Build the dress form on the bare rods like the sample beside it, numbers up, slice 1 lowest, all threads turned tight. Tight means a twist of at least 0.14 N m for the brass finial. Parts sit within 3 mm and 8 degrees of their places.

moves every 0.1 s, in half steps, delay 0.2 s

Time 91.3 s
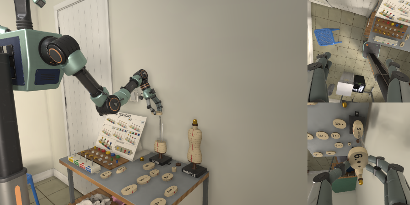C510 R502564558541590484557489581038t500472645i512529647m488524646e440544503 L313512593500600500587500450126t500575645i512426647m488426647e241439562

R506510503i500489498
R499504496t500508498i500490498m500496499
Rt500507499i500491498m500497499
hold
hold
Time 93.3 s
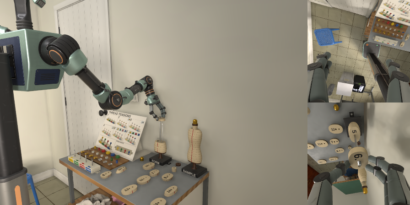C510 R506576561537591479567490573038t500471646i512529647m488524646e442540508 L313511593500600500587500450126t500575645i512426647m488426647e241439562

R498548498
R498566498
R500578498
R500584498
R500580498500500500500t500508498i500491499m500496499
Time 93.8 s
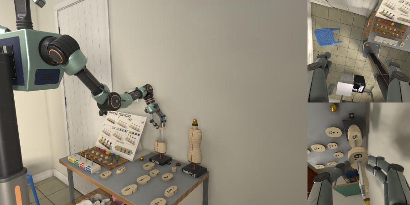C510 R506590561536591479567490573038t500471646i512529647m488524646e440541508 L313511593500600500587500450126t500575645i512426647m488426647e241439562

R500566498t500510497i500490498
R498552498t500511497m500495499
R498534498
R500518498t500506499i500493499m500497499
R500506498t500502500i500498500m500499500
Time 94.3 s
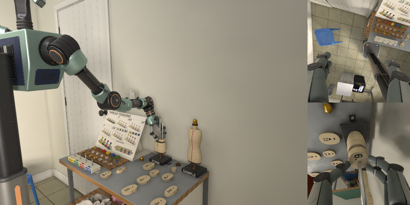C510 R506609561536591478568491573038t500472645i512529647m488524646e439540510 L313511593500600500587500450126t500575645i512426647m488426647e241439562

Rt500499500i500501500m500501500
R498500498500500502500t500498500i500502500m500503500
R500500498t500497500i500503500m500504500
Rt500496500i500504500m500505500
Rt500496500i500503500m500506501
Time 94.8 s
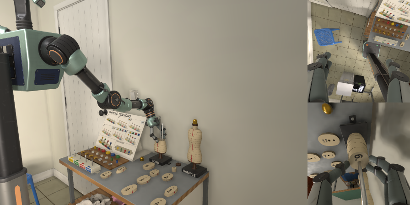C510 R506610561536591478568491573042t500470646i512531647m488526646e440539511 L313511593500600500587500450126t500575645i512426647m488426647e241439562

Ri500501500
Rm500504501
Rm500502500
hold
hold
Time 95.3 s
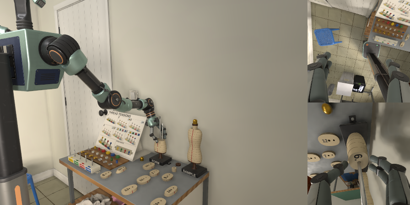C510 R506610561536591478568491573051t500466646i512534647m488532647e440539511 L313511593500600500587500450126t500575645i512426647m488426647e241439562

R500490498t500495500i500504500m500505500
R498480498500498500500
R499460496500484500500
R499438496500470500500t500499500
R501412494500462500500
R501398494500460500500t500501500i500499500
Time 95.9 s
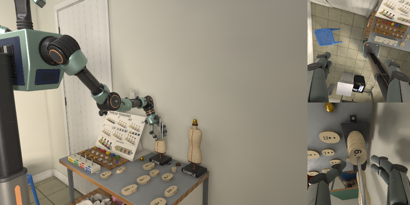C510 R506605561537591481562491578059t500461646i512537647m488537647e439541509 L313512593500600500587500450126t500575645i512426647m488426647e241439562

R503386494500460500500
R501390496500462500500
R503402496500462500500
R499422494500462500500
R487438478500460500500
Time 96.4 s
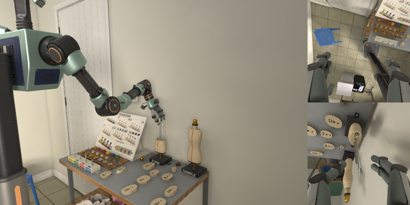C510 R506578561542591496531490595059t500462646i512537647m488537647e440546499 L313511593500600500587500450126t500575645i512426647m488426647e241439562

R475454455500460500500
R468486434500462500500
R468518422502462500500
R476554421502464500500
R483578428500464500500
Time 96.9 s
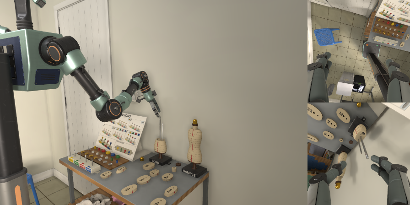C510 R501567552541590511496490599059t500462646i512537647m488537647e444548484 L313512593500600500587500450126t500575645i512426647m488426647e241439562

R489592440500464500500
R494600446500464500500
R496602451500462500500
R497600455500462500500
R497604457502462500500
